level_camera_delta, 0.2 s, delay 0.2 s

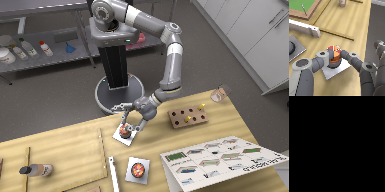R -41 655 190, -67 61 -41, -54 -2 84, 12, tips 0 -19 176, 30 95 176, 0 17 178, -30 95 176. Camera 770, 6 88 47, 100 -7 0

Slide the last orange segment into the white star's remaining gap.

R501495500500500500519t500487500i500515492m500512500r500515492
